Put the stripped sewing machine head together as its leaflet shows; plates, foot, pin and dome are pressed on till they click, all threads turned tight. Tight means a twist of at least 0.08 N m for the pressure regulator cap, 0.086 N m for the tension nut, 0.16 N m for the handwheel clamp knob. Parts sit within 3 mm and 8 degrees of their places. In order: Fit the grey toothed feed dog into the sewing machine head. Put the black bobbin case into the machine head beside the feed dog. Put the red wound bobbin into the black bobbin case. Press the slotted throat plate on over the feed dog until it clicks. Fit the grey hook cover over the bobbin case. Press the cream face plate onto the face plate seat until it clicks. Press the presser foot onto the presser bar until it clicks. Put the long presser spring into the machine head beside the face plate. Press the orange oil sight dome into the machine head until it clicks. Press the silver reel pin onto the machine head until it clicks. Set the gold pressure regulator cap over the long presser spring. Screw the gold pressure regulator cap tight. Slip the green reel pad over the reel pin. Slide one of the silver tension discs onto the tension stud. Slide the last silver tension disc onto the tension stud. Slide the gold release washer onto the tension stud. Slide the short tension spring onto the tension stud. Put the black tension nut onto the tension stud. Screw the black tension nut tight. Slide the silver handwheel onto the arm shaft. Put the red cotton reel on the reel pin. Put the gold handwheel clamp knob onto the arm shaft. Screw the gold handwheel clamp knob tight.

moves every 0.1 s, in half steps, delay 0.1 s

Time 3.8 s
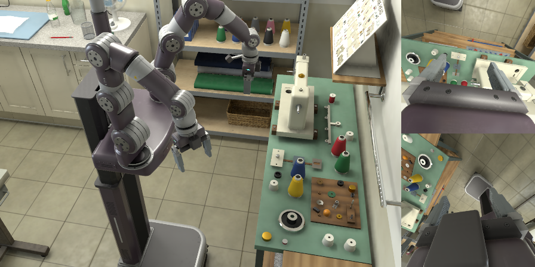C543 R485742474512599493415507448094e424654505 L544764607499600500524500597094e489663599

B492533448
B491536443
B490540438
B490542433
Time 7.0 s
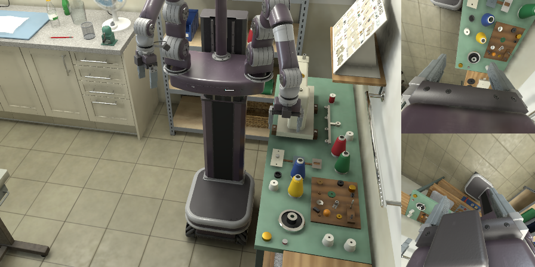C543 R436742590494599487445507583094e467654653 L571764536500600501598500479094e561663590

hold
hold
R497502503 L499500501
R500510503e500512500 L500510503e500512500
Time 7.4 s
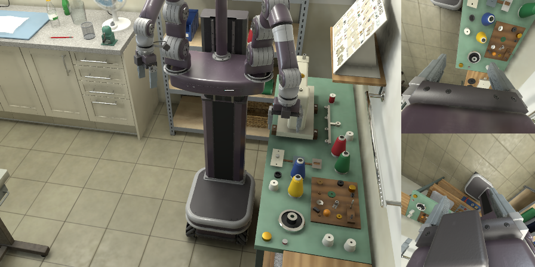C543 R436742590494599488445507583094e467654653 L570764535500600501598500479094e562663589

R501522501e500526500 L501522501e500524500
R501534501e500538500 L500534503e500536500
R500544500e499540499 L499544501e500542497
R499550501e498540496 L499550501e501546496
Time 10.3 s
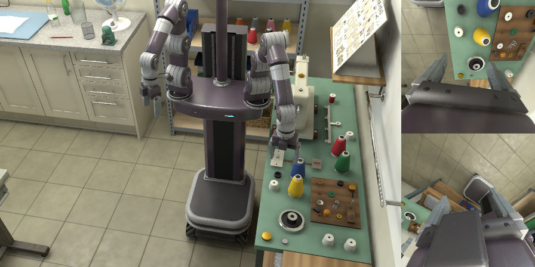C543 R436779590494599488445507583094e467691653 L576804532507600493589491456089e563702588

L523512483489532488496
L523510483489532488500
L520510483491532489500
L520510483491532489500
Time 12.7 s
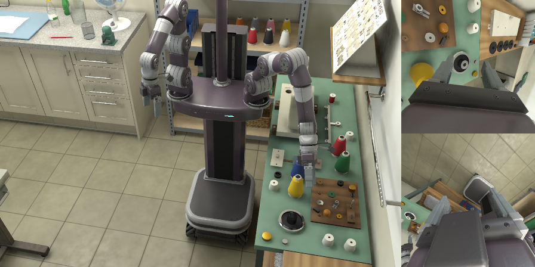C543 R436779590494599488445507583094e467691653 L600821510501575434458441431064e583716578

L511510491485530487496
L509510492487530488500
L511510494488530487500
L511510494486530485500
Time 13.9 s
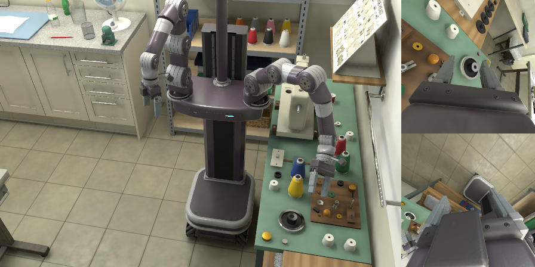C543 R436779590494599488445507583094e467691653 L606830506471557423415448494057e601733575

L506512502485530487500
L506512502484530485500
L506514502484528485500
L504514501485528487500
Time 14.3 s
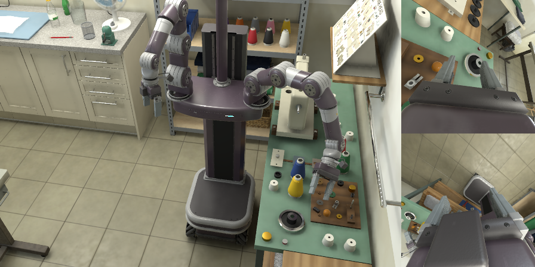C543 R436779590494599488445507583094e467691653 L607833506460552425411459519057e606741574

L506512502485528487500
L504512504485528487500
L503514505485528487500
L503514505485528484500
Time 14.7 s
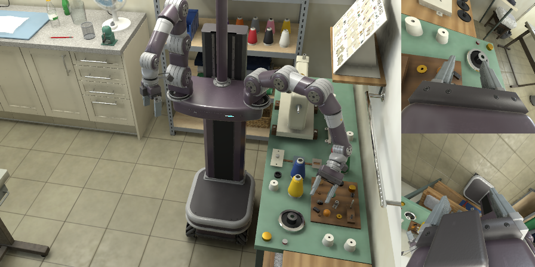C543 R436779590494599488445507583094e467691653 L609837507447548430415472545057e611751574

L503514505485528484500
L503514505485528487500
L505514507485528487500
L505514507486528485500
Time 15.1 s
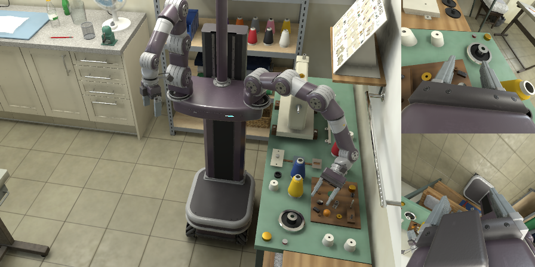C543 R436779590494599488445507583094e467691653 L610840508439547436423486563057e613757574

L503512505488524487500
L502508504490518491500
L502506504494512495500
L500502503496508496500
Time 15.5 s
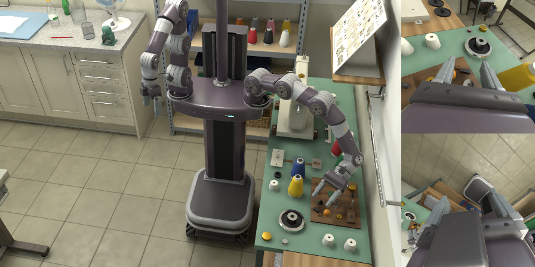C543 R436779590494599488445507583094e467691653 L611843509433547443434498575057e615764573

L499500501497504497500
L499498501
hold
hold
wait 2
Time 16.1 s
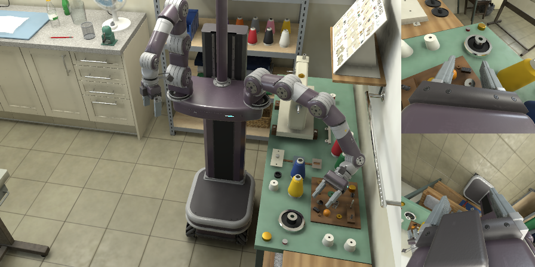C543 R436779590494599488445507583094e467691653 L611844509432547444436500577057e615766573

L497496503
L497494503
hold
hold
hold
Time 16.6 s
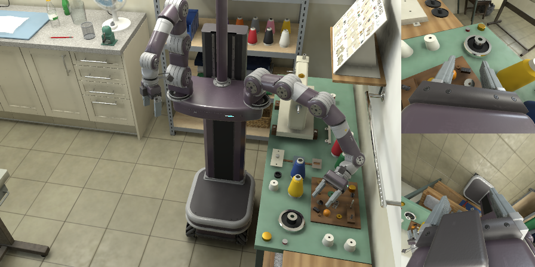C543 R436779590494599488445507583094e467691653 L611843509432547444436500577057e615765573

L494506498500500500493
L490514494500500500479
L487522491
L485528492
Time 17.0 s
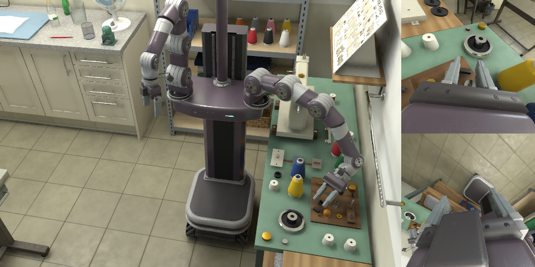C543 R436779590494599488445507583094e467691653 L609846508432547444436499577036e614768572

L490528494500500500500
L494524498
L497518500
L499510501
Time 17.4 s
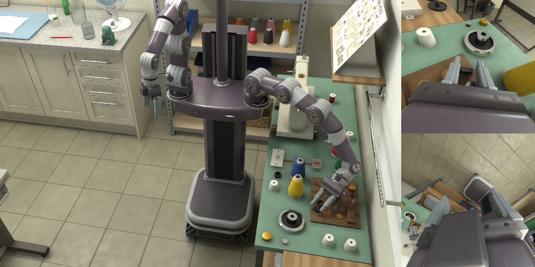C543 R436779590494599488445507583094e467691653 L608852506432547444436499577036e613773571

hold
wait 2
L499502504
L499504504
L497504503503500500500
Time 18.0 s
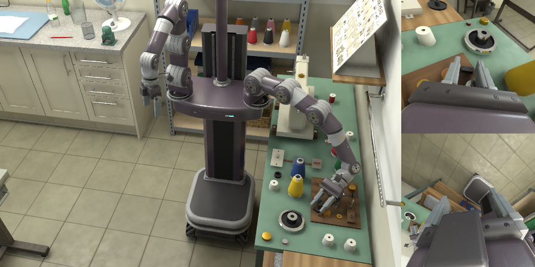C543 R436779590494599488445507583094e467691653 L608852506432547444436500577036e613775572

hold
L497504503501500501464
hold
hold
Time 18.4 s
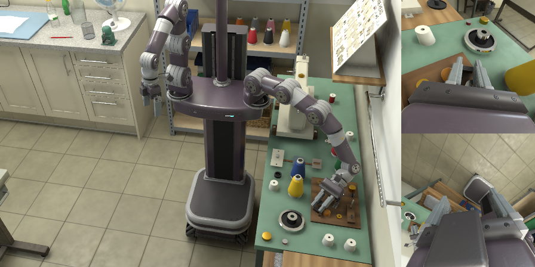C543 R436779590494599488445507583094e467691653 L608853507432547444437500577027e613775572

hold
L499498501
L499488501
L499480501
L497474503
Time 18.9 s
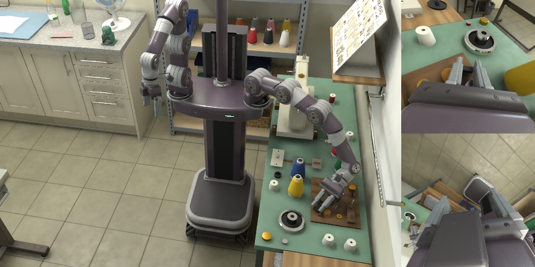C543 R436779590494599488445507583094e467691653 L608852506432547444436499577027e613774571

L497474503
L499480501
L499488501
hold
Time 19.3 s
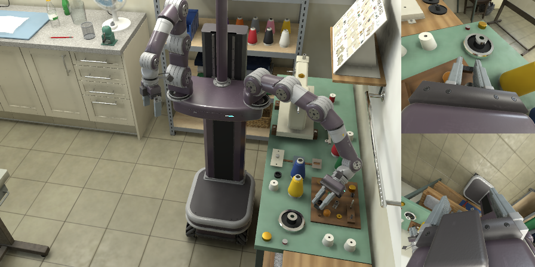C543 R436779590494599488445507583094e467691653 L608847507432547444436499577027e613769571

hold
L493486507501500501500
L487472515504500501500
L476450524507500501500
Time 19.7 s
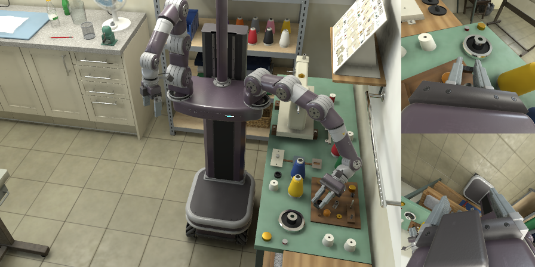C543 R436779590494599488445507583094e467691653 L607845508432548445436498577027e613765572

Re500502500 L464432535507500504500e492408506
L456420544509500505500
L451414550512500505500
L447418554512500505500
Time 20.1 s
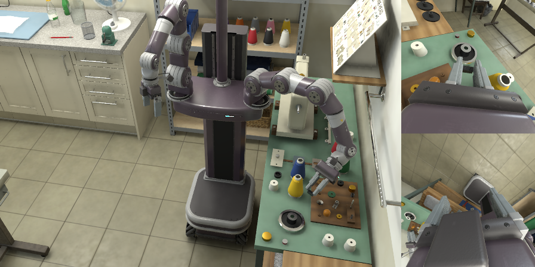C543 R436779590493599488445507583094e467692653 L599831515431549446435492576027e611749573

L441422560510500506500
L439430563512500508500
L435434568512500508500
L432438571510500506500
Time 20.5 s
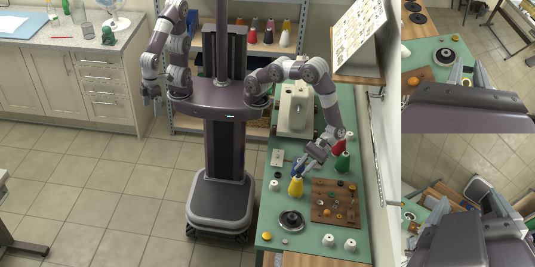C543 R436779590493599488445507583094e467692653 L585814529430551450434482573027e601724583

L432444571510500506500
L429446574512500508500
L429450574510500506500
L435454568510500506500
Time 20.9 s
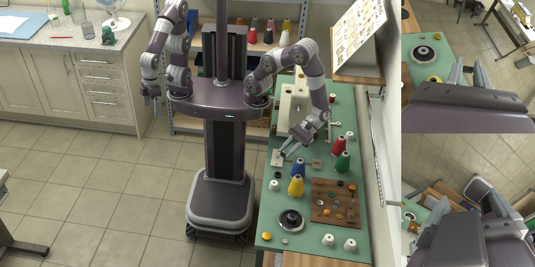C543 R436779590493599488445507583094e467692653 L573803543429552452434475571027e593712590

L439460563510500506500
L453470550507502504500
L467478535504502504500
L479486521
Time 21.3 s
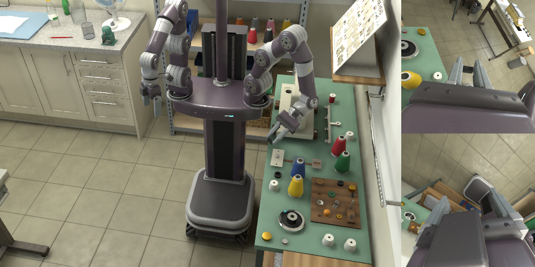C543 R436779590494599488445507583094e467692653 L560795555428552455434469569027e582702601

L489492512
L495496506501500501500
hold
hold
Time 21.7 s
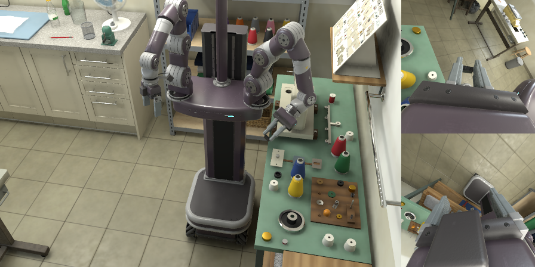C543 R436779590494599488445507583094e467692653 L559794557427552455435467568027e581701603

L500498500
hold
B495497505
B487491514
B477484525
B469478535
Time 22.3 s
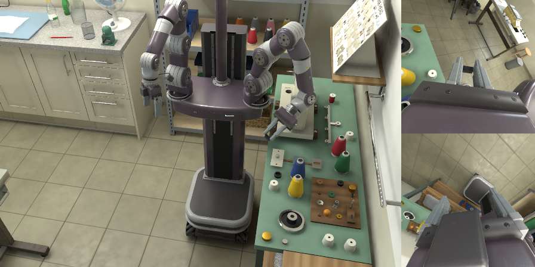C543 R437779591494599488443506582094e465692657 L560795561428552454433467566027e580701611

B462472544
B457468550
B451464556
B449461559
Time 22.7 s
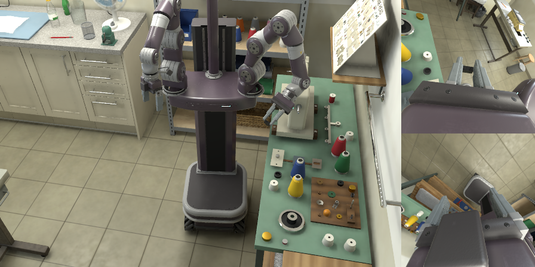C543 R436779601496599487432507573094e454692671 L563794589436552444424467557027e575701643

B448460561
B449461560
B450462559
B453465554
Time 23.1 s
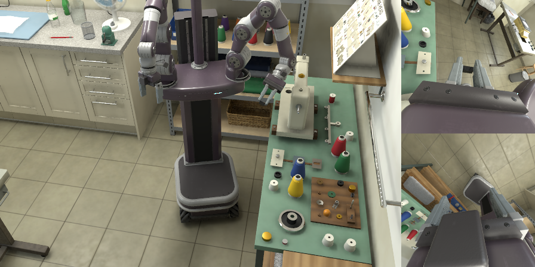C543 R433779612498599486421507561094e443692681 L560794621445552434416467544027e566701670

B458469548
B465474540
B473480532
B482487522
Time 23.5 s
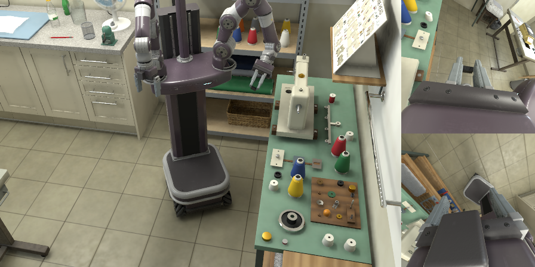C543 R429779622500599486413507549094e429692691 L554794649456552427411468531027e552701699

B491493511
hold
hold
hold
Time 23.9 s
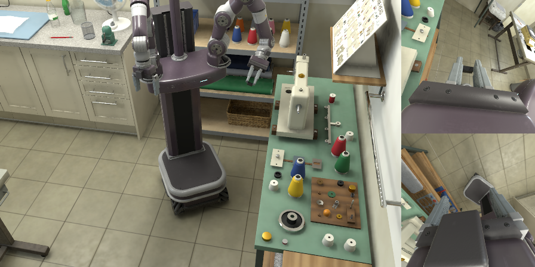C543 R428779624501599486411507545094e424692693 L551794656459552425409467527027e548701706

hold
hold
hold
hold
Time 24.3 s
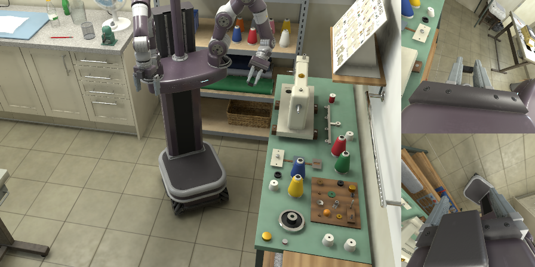C543 R429779624501599486411507545094e425692694 L552794656459552425409467527027e548701706

hold
L508506509
L517512520500500497500
L533524535498498496500
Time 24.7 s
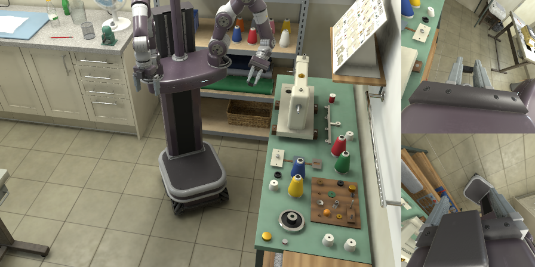C543 R429779623501599486411507545094e425692694 L553795657459552425409467527027e550702707

L548538551497498495500
L559548563498498493500
L564550570498498493500
L564550570498498493500
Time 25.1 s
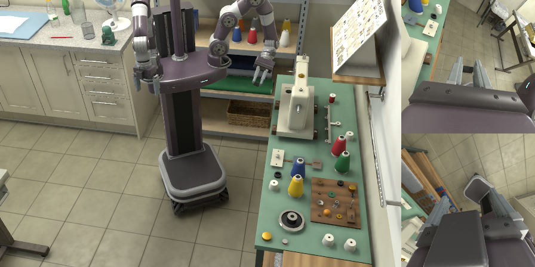C543 R429779624501599486411507545094e425692693 L564804668462552423408472527027e563710715

L561552570497498492500
L561554570498498490500
L562552571498496490500
L564550570498496490500
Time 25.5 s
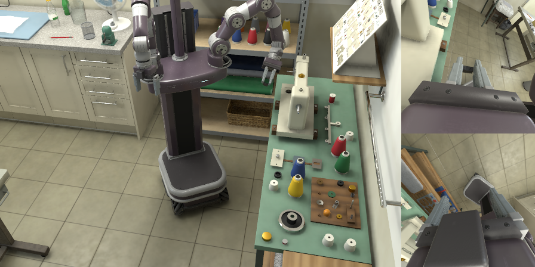C543 R429779624501599486411507545094e425692693 L578815684466551421406478526027e574722727

L567552570497496492500
L568550568497498492500
L570548565496498489500
L576544559496496489500
